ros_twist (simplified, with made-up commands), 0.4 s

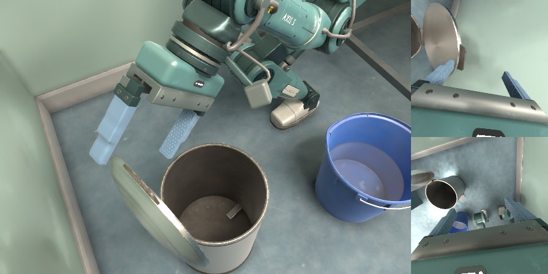R 475 77 735, 0 0 -100, 0 -100 0, 110. L 553 438 687, 71 23 -66, 63 20 75, 110. Camera 567 655 1020, -23 -49 -84, -89 46 -2

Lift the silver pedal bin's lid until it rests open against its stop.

right_twist: {linear: {x: 0.000, y: 0.000, z: 0.000}, angular: {x: 0.00, y: 0.00, z: 0.00}}
right_gripper: {position: 0.110}
left_twist: {linear: {x: -0.102, y: -0.033, z: 0.093}, angular: {x: 0.00, y: 0.00, z: 0.00}}
left_gripper: {position: 0.110}
